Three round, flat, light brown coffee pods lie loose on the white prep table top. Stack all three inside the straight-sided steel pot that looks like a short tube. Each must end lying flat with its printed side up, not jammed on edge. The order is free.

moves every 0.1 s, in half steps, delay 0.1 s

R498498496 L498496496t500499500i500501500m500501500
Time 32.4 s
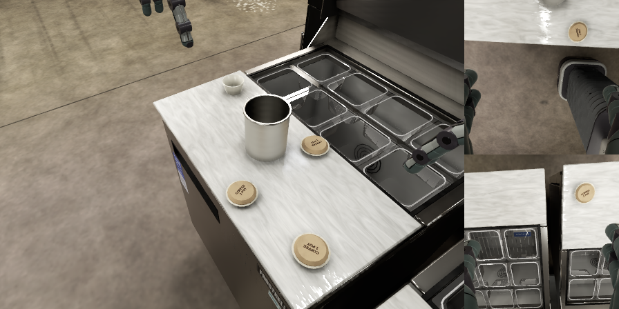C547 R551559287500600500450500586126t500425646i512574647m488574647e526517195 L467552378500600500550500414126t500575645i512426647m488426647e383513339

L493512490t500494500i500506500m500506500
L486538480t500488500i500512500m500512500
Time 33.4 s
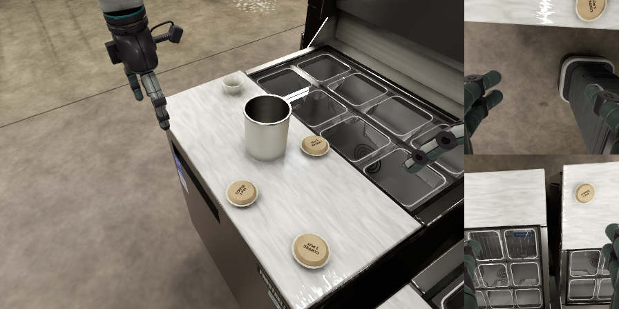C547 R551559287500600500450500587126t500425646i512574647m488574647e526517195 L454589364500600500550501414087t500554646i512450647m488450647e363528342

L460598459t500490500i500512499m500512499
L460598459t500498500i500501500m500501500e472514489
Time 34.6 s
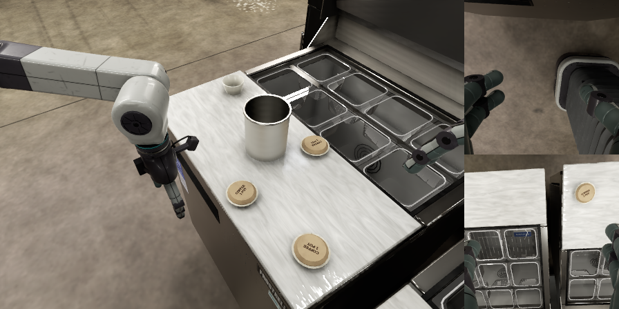C547 R551559287500600500450500586126t500425646i512574647m488574647e526517195 L458631346499600501550501414080t500549645i512452647m488452647e365555356

L529492506e539478512
R499496494 L533492504e547440506
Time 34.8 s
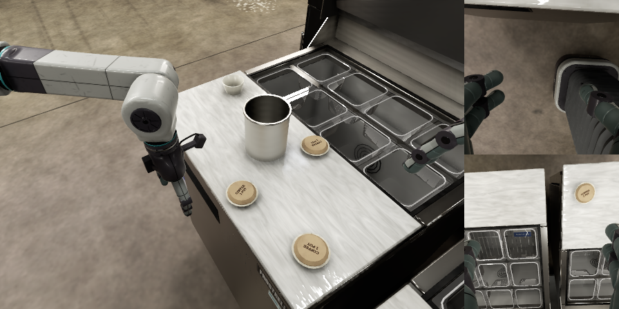C547 R551559287500600500450500586126t500425646i512574647m488574647e526517195 L461631347499600501551501414080t500549645i512452647m488452647e368560358

L537492502e553438504
L550494507
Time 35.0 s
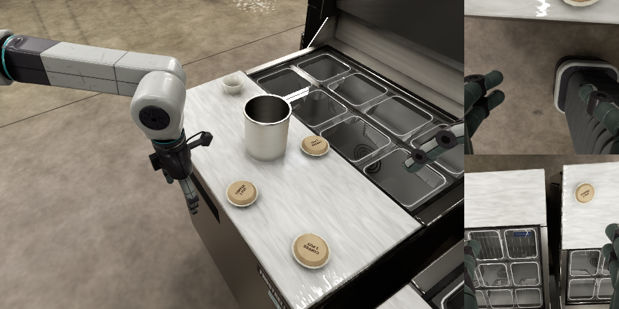C547 R551558287500600500450500586126t500425646i512574647m488574647e526517195 L464630348499600501550501414080t500549645i512452647m488452647e372555359

R499498498 L578494518500500500500
L601496525
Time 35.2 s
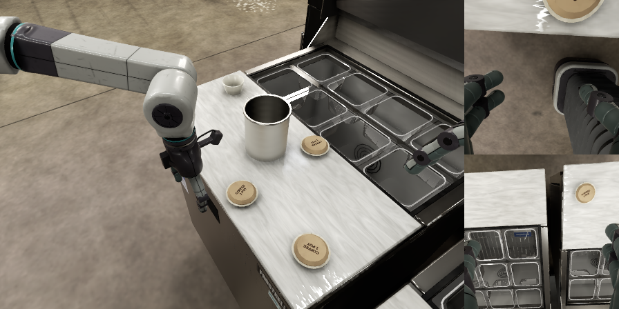C547 R551559287500600500450500587126t500425646i512574647m488574647e526517195 L470630349499600501550501414080t500549645i512452647m488452647e378548359

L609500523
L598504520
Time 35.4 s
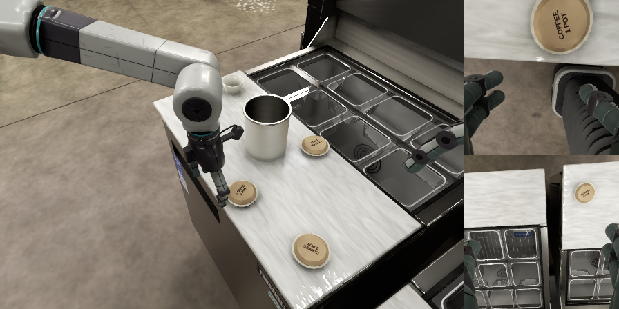C547 R551559287500600500450500586126t500425646i512574647m488574647e526517195 L481630352498600501550502414080t500549645i512452647m488452647e391540359

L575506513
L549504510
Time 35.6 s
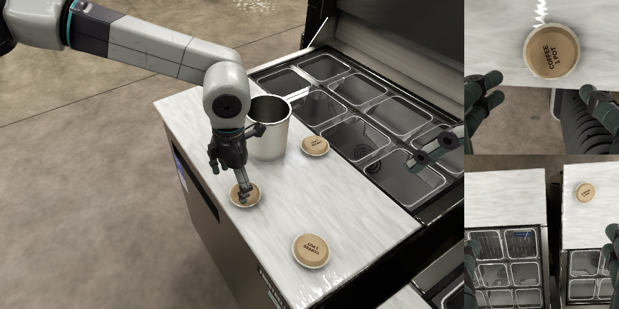C547 R551559287500600500450500587126t500425646i512574647m488574647e526517195 L491631354498600501550502414080t500549645i512452647m488452647e402537358

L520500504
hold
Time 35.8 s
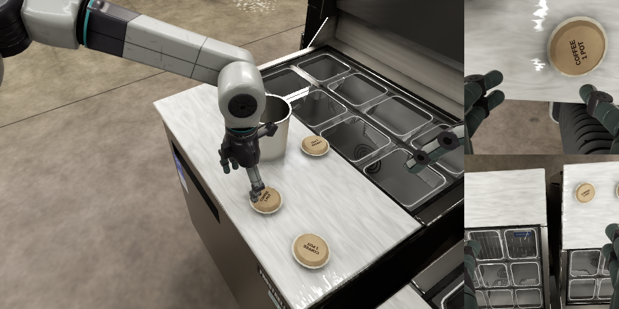C547 R551559287500600500450500587126t500425646i512574647m488574647e526517195 L496632355498600501550502414080t500549645i512452647m488452647e409537358

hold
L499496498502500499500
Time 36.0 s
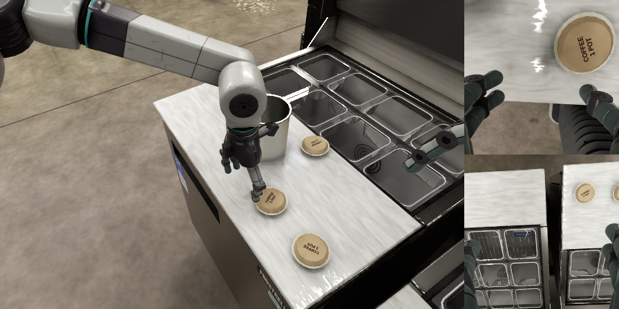C547 R551559287500600500450500586126t500425646i512574647m488574647e526517195 L496632355499600501550501414080t500549645i512452647m488452647e409537358

hold
L508498494502496499500
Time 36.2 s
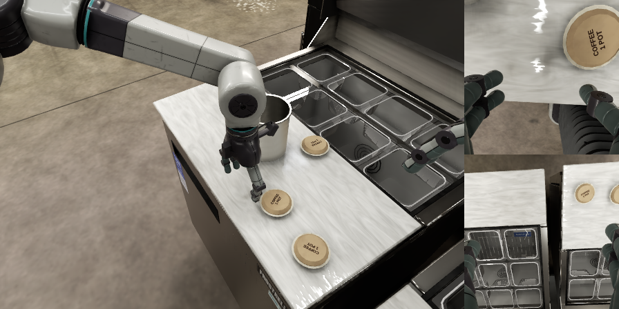C547 R551559287500600500450500586126t500425646i512574647m488574647e526517195 L496632355499600501550502414080t500549645i512452647m488452647e409537358

L524498486500490500500
L543496479500484500500
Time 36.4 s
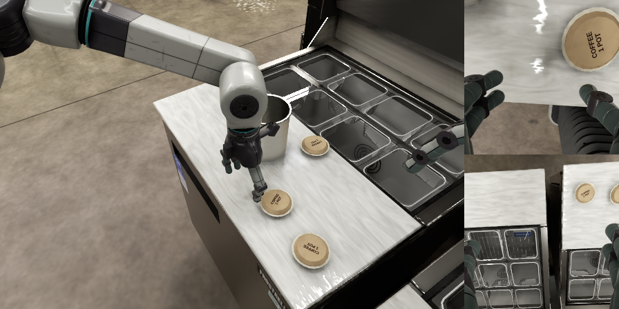C547 R551559287500600500450500587126t500425646i512574647m488574647e526517195 L497632354499600502552502415080t500549645i512452647m488452647e410537358

L555496476502482499500
L557496475502480499500e563502488
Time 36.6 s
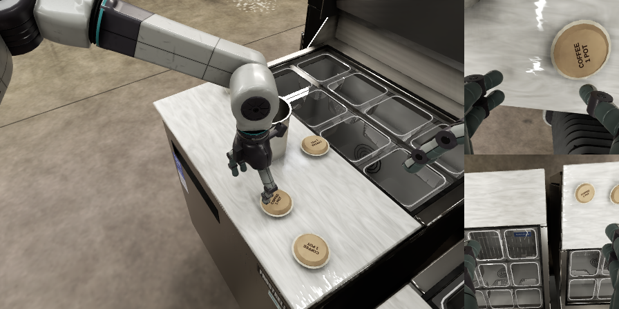C547 R551559287500600500450500586126t500425646i512574647m488574647e526517195 L502632352499600501557502418080t500549645i512452647m488452647e415536357

L547496478500480500500e547518497
L531498485500484500500e532522502
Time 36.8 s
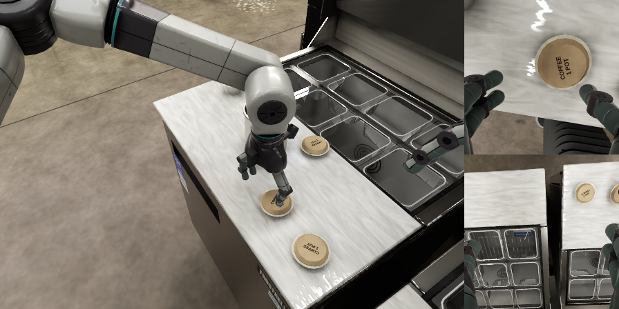C547 R551559287500600500450500586126t500425646i512574647m488574647e526517195 L508632350499600502563502422080t500549645i512452647m488452647e421535355

L514498493e517516503
Le507506501
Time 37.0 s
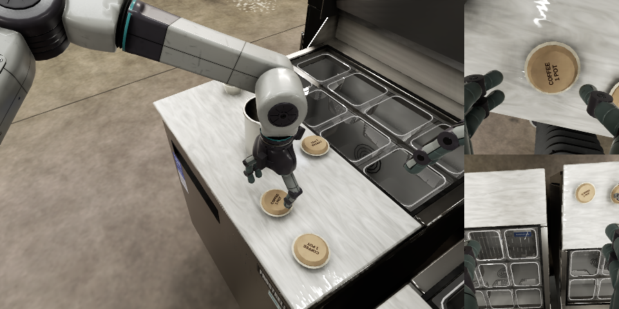C547 R551559287500600500450500586126t500425646i512574647m488574647e526517195 L511632349498600502567502425080t500549645i512452647m488452647e424537355

hold
L498496496
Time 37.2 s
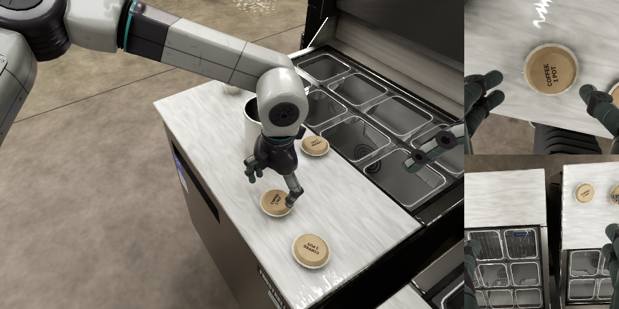C547 R551559287500600500450500586126t500425646i512574647m488574647e526517195 L511632349498600502567502426080t500549645i512452647m488452647e424538355

hold
hold
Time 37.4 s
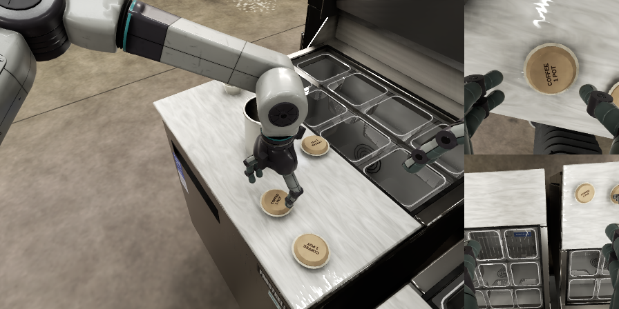C547 R551559287500600500450500586126t500425646i512574647m488574647e526517195 L511632349499600502567502425080t500549645i512452647m488452647e424538355

L498494496
L497494495
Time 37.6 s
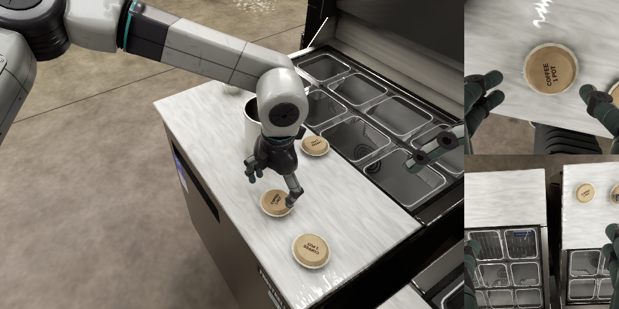C547 R551559287500600500450500587126t500425646i512574647m488574647e526517195 L511632349498600502567502425080t500549645i512452647m488452647e424538355

hold
L498496496
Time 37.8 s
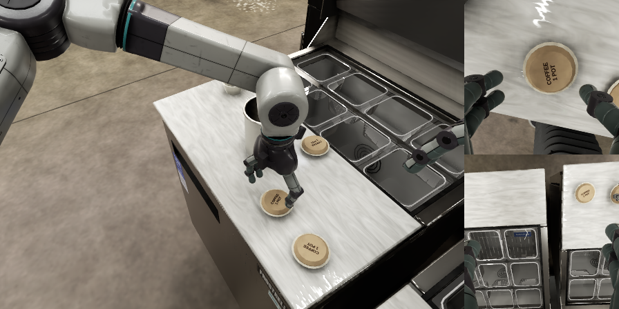C547 R551559287500600500450500587126t500425646i512574647m488574647e526517195 L511632349499600502567502425080t500549645i512452647m488452647e424538355

hold
hold
L507512497500498500500
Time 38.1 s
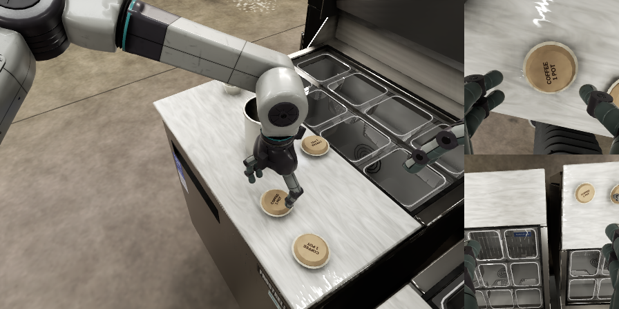C547 R551559287500600500450500586126t500425646i512574647m488574647e526517195 L511632349499600502567502425080t500549645i512452647m488452647e424538355

L517530494
L516542492500498500500
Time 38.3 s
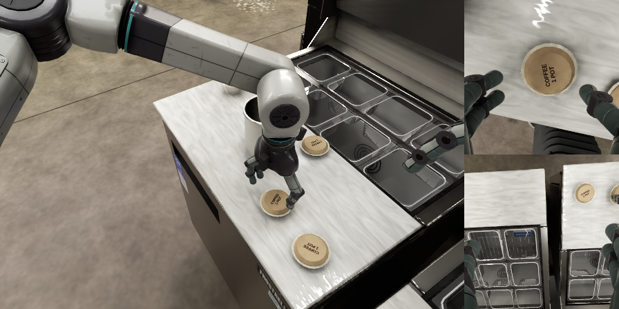C547 R551559287500600500450500586126t500425646i512574647m488574647e526517195 L512634348498600502567502426080t500549645i512452647m488452647e425538355

L510540493499498498500t500498500i500502500m500502500
L503532496499496498500t500492500i500507500m500507500
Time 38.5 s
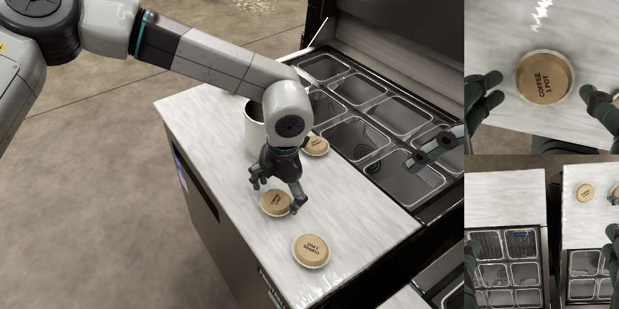C547 R551559287500600500450500586126t500425646i512574647m488574647e526517195 L514638348498600501568502426080t500549645i512452647m488452647e428540355

L499524498t500488500i500512500m500512500
L499512498i500512500m500512500
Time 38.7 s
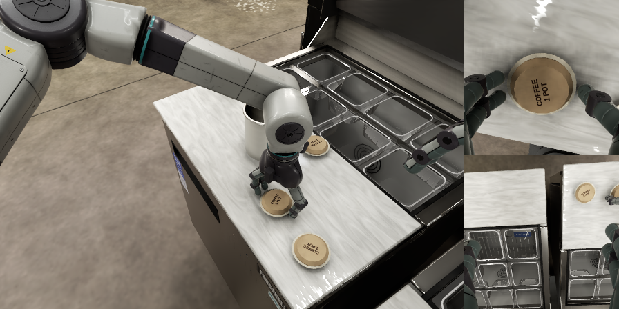C547 R551559287500600500450500587126t500425646i512574647m488574647e526517195 L514642348499600501569502427072t500545645i512456647m488456647e430541355

L498504496t500496500i500505500m500505500
Lt500499500i500501500m500501500
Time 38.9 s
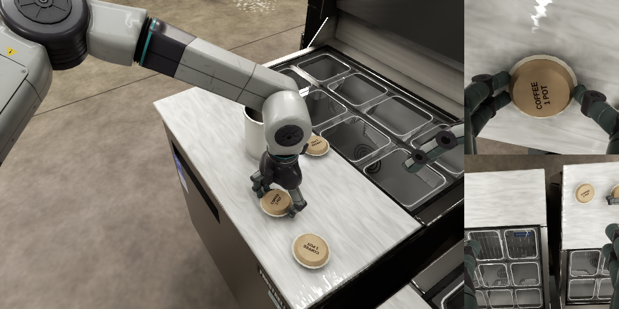C547 R550558287500600500450500586126t500425646i512574647m488574647e526517195 L514643348499600501569501427063t500541646i512461647m488461647e430542355

Lt500494500i500503500m500503500
Lt500490499i500506499m500507499
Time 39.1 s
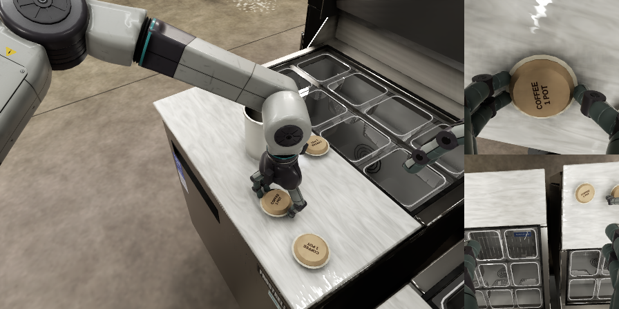C547 R551559287500600500450500586126t500425646i512574647m488574647e526517195 L514643348499600501569501427063t500541646i512461647m488461647e430542355

Lt500488498i500508499m500508499
Lt500487498i500509499m500509499
Li500509499m500509499
L496500497m500510499
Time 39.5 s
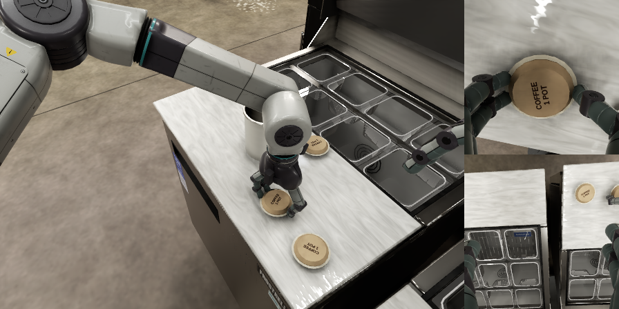C547 R551559287500600500450500586126t500425646i512574647m488574647e526517195 L514643348499600501569501427061t500540645i512462646m488462646e430542355

L497484499
L497464499
L500434500
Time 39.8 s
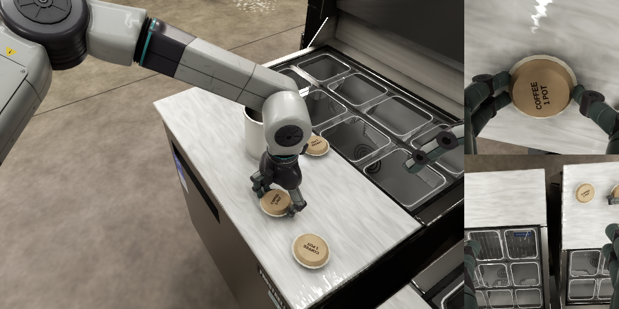C547 R551559287500600500450500586126t500425646i512574647m488574647e526517195 L514642348499600501569501427061t500540645i512462646m488462646e430542355

L502414504
L503404512
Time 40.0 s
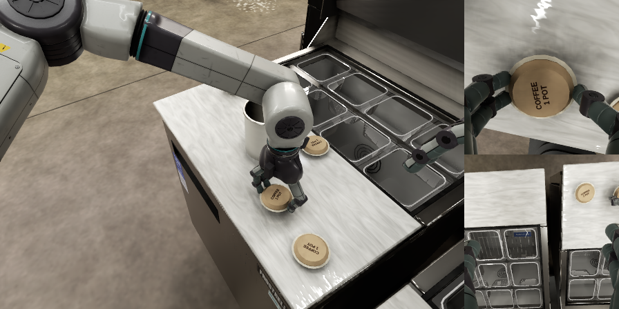C547 R551559287500600500450500586126t500425646i512574647m488574647e526517195 L514637348499600501569501427061t500540645i512462646m488462646e428539355

L506400522501500502500
L508402536e497488495
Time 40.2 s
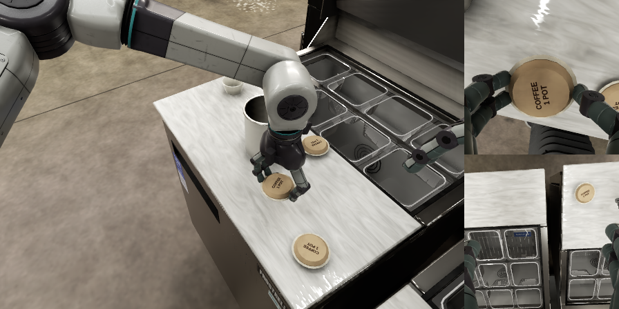C547 R551558287500600500450500586126t500425646i512574647m488574647e526517195 L514627350499600501569501427061t500540645i512462646m488462646e426536354

L513410549e504492494
L518428565e515500495
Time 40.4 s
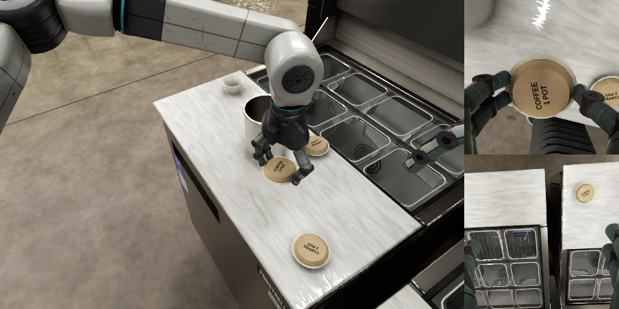C547 R551559287500600500450500586126t500425646i512574647m488574647e526517195 L515617353499600501569502427061t500540645i512462646m488462646e425534353

L522442578
L523466589
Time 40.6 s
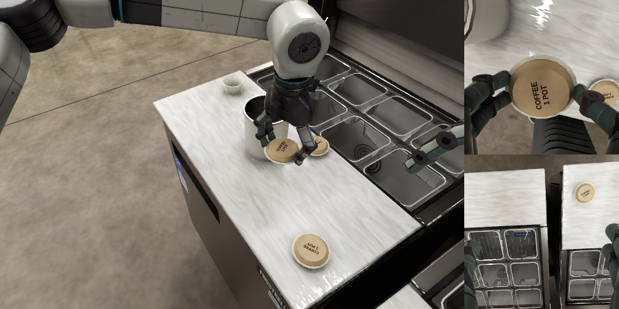C547 R551559287500600500450500586126t500425646i512574647m488574647e526517195 L517609360499600501569502427061t500540645i512462646m488462646e425533353

L525484594
L524504586
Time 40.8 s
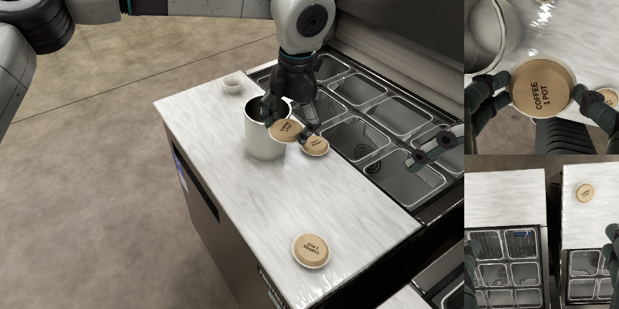C547 R551559287500600500450500586126t500425646i512574647m488574647e526517195 L520605369499600501569501427061t500540645i512462646m488462646e428534352

L521512581
L516516561
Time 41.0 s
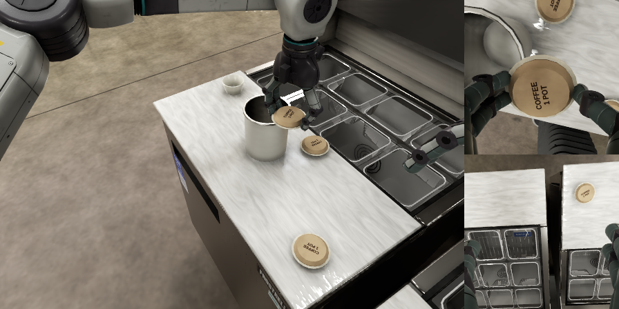C547 R551559287500600500450500586126t500425646i512574647m488574647e526517195 L523606379498600500569502427061t500540645i512462646m488462646e433538352

L509514542
L505508520
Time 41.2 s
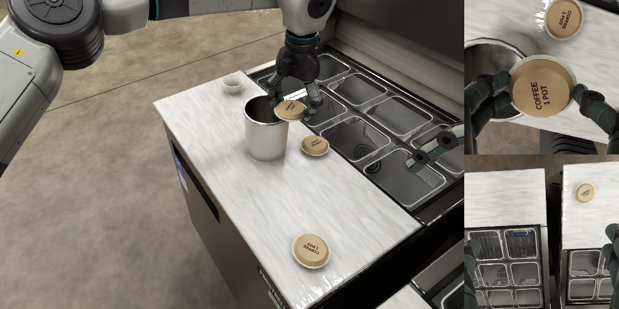C547 R551559287500600500450500587126t500425646i512574647m488574647e526517195 L524608386498600500569502427061t500540645i512462646m488462646e437541352

hold
hold
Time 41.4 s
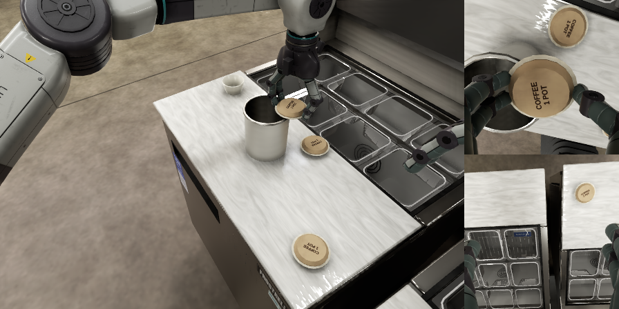C547 R551559287500600500450500587126t500425646i512574647m488574647e526517195 L525609389498600501569502427061t500540645i512462646m488462646e439543352

L498496496
L496496497
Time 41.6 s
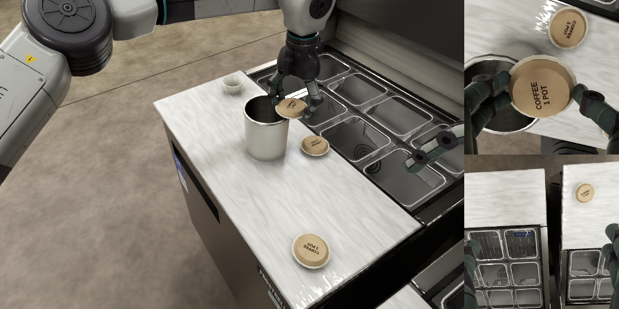C547 R551559287500600500450500586126t500425646i512574647m488574647e526517195 L525609389498600501569502427061t500540645i512462646m488462646e439543352

L486492502
L472486507
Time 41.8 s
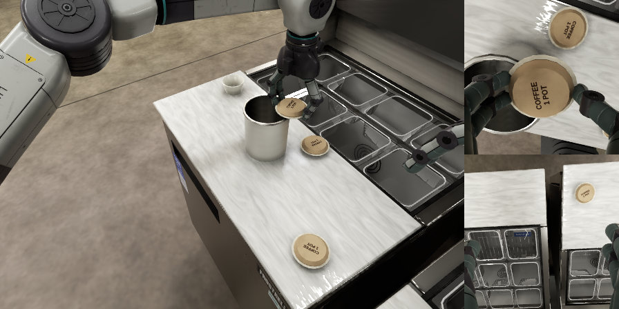C547 R551559287500600500450500586126t500425646i512574647m488574647e526517195 L525609389498600501569502427061t500540645i512462646m488462646e439543352

L455486513e468500516
L443492516
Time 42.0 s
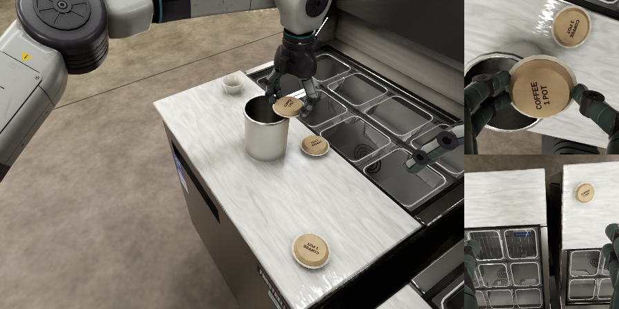C547 R551559287500600500450500586126t500425646i512574647m488574647e526517195 L523608390498600501569502427061t500540645i512462646m488462646e436542353

L445502515
L459508511
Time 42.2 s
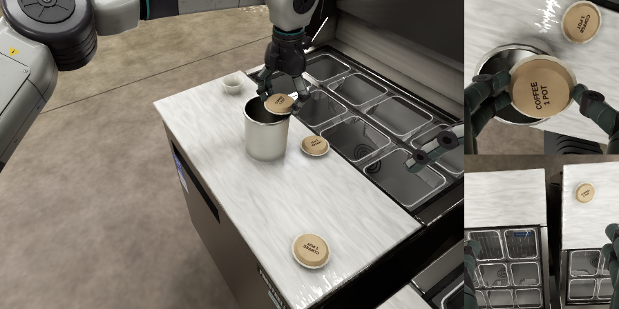C547 R551558287500600500450500586126t500425646i512574647m488574647e526517195 L517608392499600501569502427061t500540645i512462646m488462646e430541355

L478506504
hold
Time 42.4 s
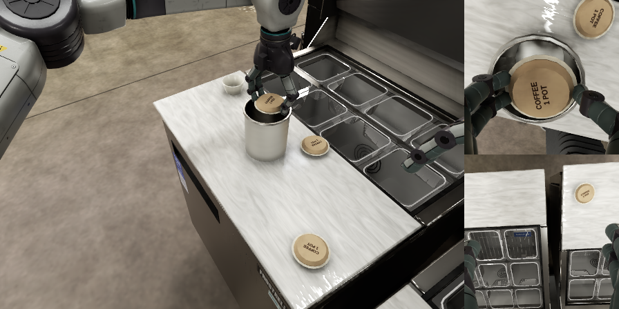C547 R550559287500600500450500586126t500425646i512574647m488574647e526517195 L513609394499600501569502427061t500540645i512462646m488462646e426541356

hold
hold
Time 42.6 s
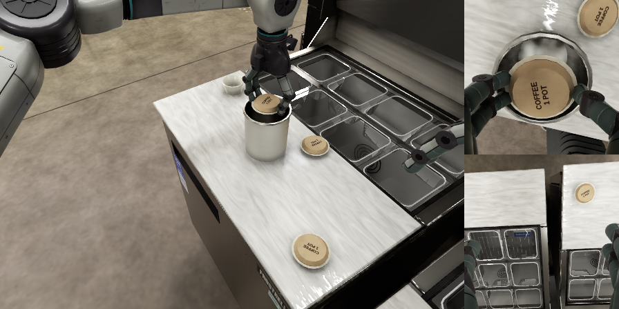C547 R551559287500600500450500587126t500425646i512574647m488574647e526517195 L512610394499600501569502427061t500540645i512462646m488462646e426541357

hold
hold
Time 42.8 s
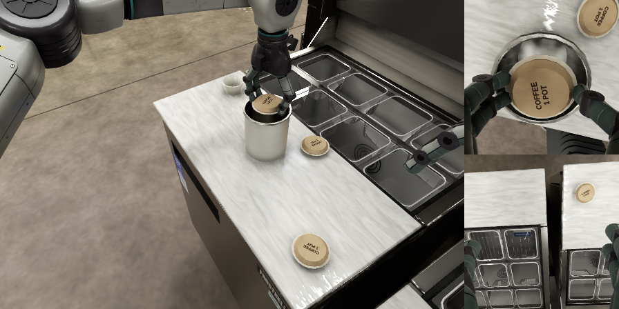C547 R551559287500600500450500587126t500425646i512574647m488574647e526517195 L512609394498600501569502427061t500540645i512462646m488462646e426541357

hold
L496496497
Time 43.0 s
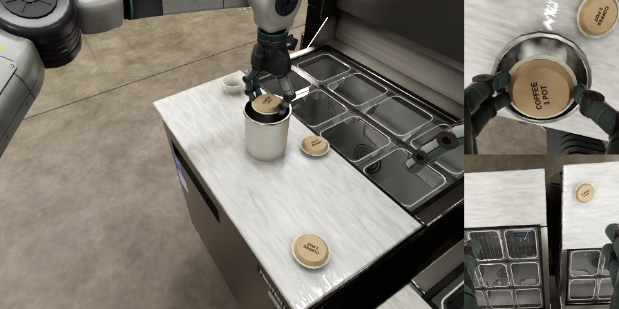C547 R551559287500600500450500587126t500425646i512574647m488574647e526517195 L512609394498600501569502427061t500540645i512462646m488462646e426541357

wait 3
Lt500493499i500506499m500506499
Lt500499500i500501500m500501500
Lt500501500i500499500m500499500
Lt500501500i500498500m500498500
Lt500502500i500498500m500498500
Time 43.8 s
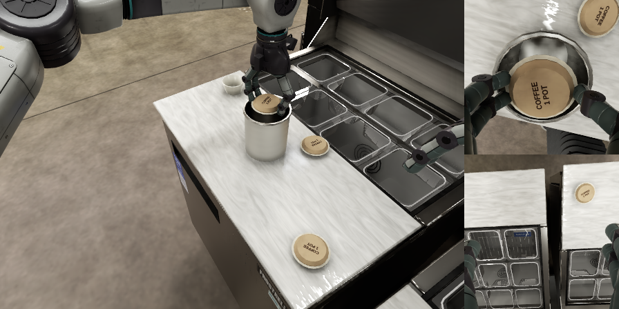C547 R551559287500600500450500586126t500425646i512574647m488574647e526517195 L512609394498600501569502427063t500541645i512461647m488461647e425541357

Lt500502500i500497500m500497500
Lt500505500i500495500m500495500
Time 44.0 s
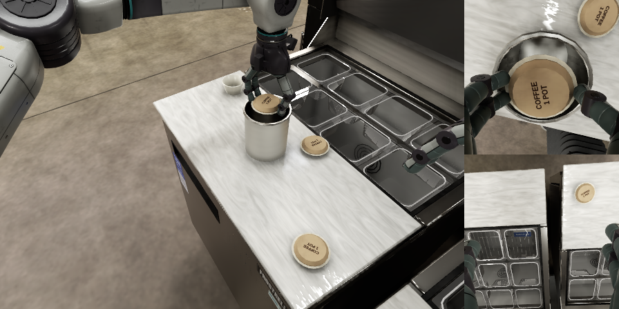C547 R551559287500600500450500586126t500425646i512574647m488574647e526517195 L512609394498600501569502427065t500542645i512460646m488460646e425541357

Lt500504500m500496500
hold
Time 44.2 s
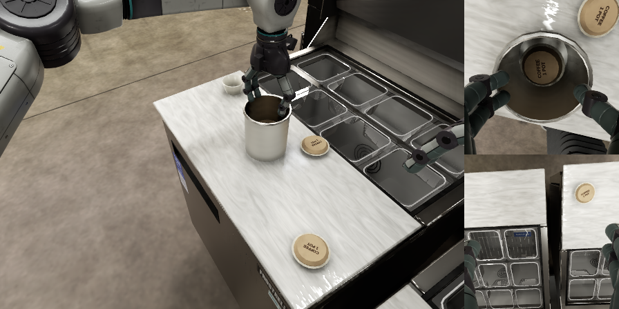C547 R551559287500600500450500586126t500425646i512574647m488574647e526517195 L512609394498600501569502427068t500544645i512458647m488458647e425541357

Lt500501500
hold
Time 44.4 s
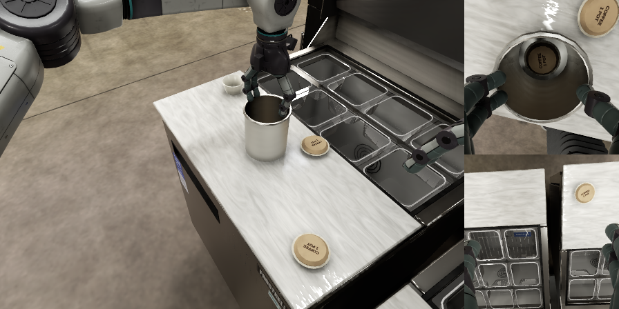C547 R551559287500600500450500586126t500425646i512574647m488574647e526517195 L512609394498600501569502427074t500546645i512455646m488456647e425541357

hold
L504484471
L511474444t500502500i500497500m500497500
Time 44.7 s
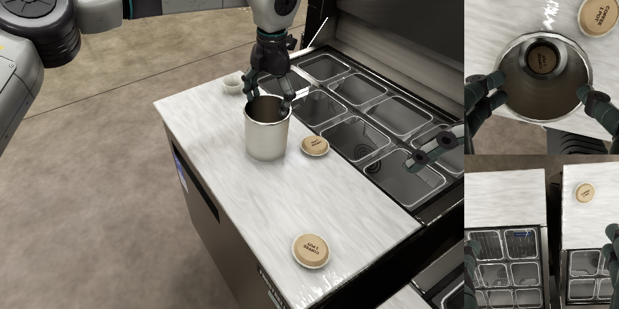C547 R551559287500600500450500586126t500425646i512574647m488574647e526517195 L512609394498600501569502427074t500546645i512455646m488455646e425541357

L517474414t500503500
L520482397m500497500
